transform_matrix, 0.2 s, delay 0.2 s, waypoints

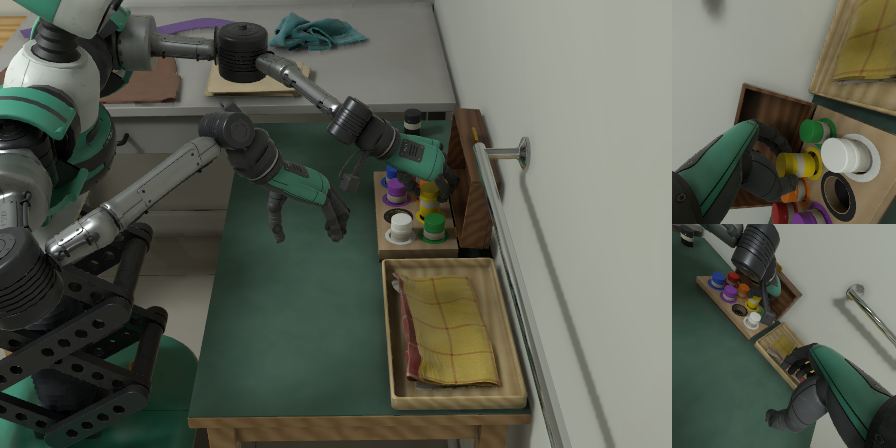R 506 -251 162, 0 0 -100, 97 25 0, 63, tips 15 8 124, 21 86 125, 4 86 125, -13 87 122, -27 89 109. L 720 -32 83, 25 44 -86, -93 35 -9, 29, tips 15 -23 124, 24 -67 125, 6 -68 125, -10 -43 56, -22 -42 51. Base. Camera 560 -1279 898, -1 82 -58, 100 -1 -2
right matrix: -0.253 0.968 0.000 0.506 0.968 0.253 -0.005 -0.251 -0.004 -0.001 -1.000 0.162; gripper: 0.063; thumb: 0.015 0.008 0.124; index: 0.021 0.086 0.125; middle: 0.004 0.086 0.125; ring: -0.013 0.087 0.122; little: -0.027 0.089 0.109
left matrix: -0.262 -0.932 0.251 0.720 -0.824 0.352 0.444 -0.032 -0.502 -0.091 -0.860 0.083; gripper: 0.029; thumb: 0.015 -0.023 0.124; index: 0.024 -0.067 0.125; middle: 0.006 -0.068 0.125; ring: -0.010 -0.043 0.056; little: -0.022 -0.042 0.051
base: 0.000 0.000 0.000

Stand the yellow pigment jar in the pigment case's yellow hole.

right matrix: -0.253 0.967 0.008 0.506 0.967 0.254 -0.002 -0.251 -0.004 0.007 -1.000 0.163
left matrix: -0.261 -0.932 0.252 0.721 -0.824 0.351 0.445 -0.034 -0.503 -0.092 -0.859 0.082; gripper: 0.015; thumb: 0.016 -0.041 0.120; index: 0.023 -0.059 0.123; middle: 0.006 -0.059 0.122; ring: -0.010 -0.042 0.056; little: -0.021 -0.040 0.052
